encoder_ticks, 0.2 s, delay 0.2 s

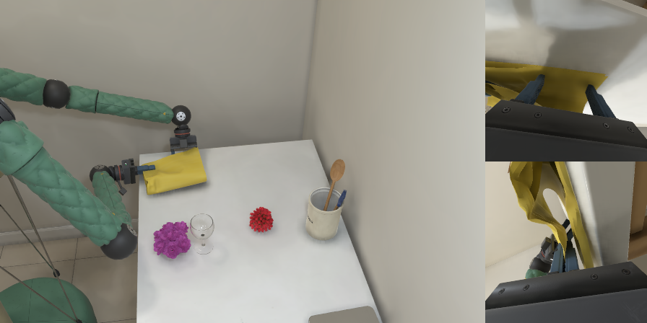R joints 16 33 -66 101 -56 -95 -157, 636 -225 36, 81 -58 -8, 3 19 -98, 2. L joints 53 -8 -73 44 -98 75 -91, 755 -303 16, -37 -39 -84, 72 -69 0, 80. Torso joints 858. Camera -340 -1418 1446, 59 44 -67, 60 -80 1
2226,2428,1297,3193,1410,966,265,2,2646,1962,1213,2550,936,2903,1010,80,858

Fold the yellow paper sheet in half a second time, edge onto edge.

2231,2425,1295,3187,1468,980,188,0,2644,1962,1212,2550,934,2899,1008,80,858
